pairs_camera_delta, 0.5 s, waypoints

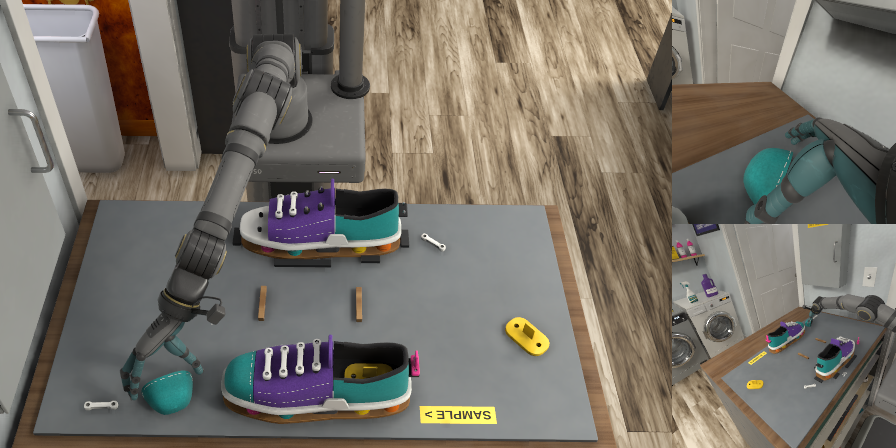R -268 249 1235, 16 89 44, -91 30 -27, 81, tips 13 -14 101, 18 92 103, 3 93 104. Base. Camera 1997, 1 -67 -75

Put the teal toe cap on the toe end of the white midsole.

position x=-1 y=+13 z=+16 rotation rx=+0.1 ry=-0.1 rz=+0.0 thumb thumb_x=+0 thumb_y=+5 thumb_z=+2 index index_x=+0 index_y=-6 index_z=+2 middle middle_x=+0 middle_y=-6 middle_z=+2 | base forward=+0 left=+0 turn_left=+0.0
